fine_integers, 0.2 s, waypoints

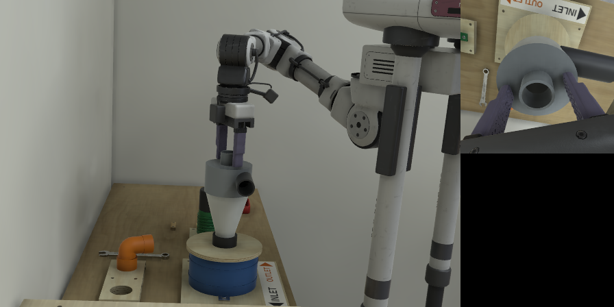R 430 275 296, 0 0 -100, -93 36 0, 63. Base. Camera -445 1317 613, 63 -75 -22, -76 -65 6
43025,27540,29639,-17763,25898,-54,6298,0,0,0

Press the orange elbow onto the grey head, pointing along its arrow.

43078,27627,31639,-17760,25909,-70,6975,0,-1,0
